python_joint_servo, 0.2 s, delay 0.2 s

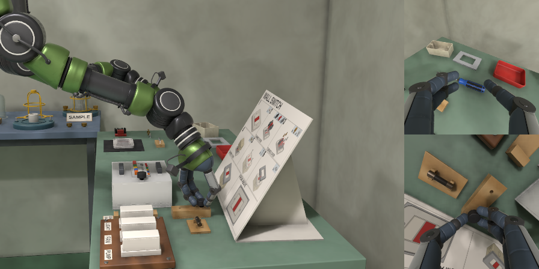R joints -23 31 38 142 39 81, 660 6 40, 12 21 -97, -88 48 0, 14, tips 0 -14 144, 12 18 146, -12 17 146. L joints 56 -5 90 63 -58 35, 450 583 141, 58 58 -57, 71 -71 0, 44, tips 0 31 145, 12 -31 146, -12 -30 146. Torso joints 823. Base. Camera 887 -1170 468, -19 96 -22, 98 20 2
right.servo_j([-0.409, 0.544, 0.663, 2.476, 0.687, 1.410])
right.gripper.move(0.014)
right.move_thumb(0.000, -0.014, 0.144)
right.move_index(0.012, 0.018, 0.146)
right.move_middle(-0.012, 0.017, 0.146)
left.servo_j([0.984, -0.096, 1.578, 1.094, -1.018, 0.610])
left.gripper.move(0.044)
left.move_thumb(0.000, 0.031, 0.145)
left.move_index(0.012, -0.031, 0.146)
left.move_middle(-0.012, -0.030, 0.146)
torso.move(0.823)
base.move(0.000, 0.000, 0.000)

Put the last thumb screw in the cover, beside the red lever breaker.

right.servo_j([-0.423, 0.425, 1.051, 2.637, 0.900, 1.172])
right.gripper.move(0.000)
right.move_thumb(0.000, -0.005, 0.141)
right.move_index(0.012, 0.010, 0.144)
right.move_middle(-0.012, 0.008, 0.144)
left.move_index(0.012, -0.032, 0.146)
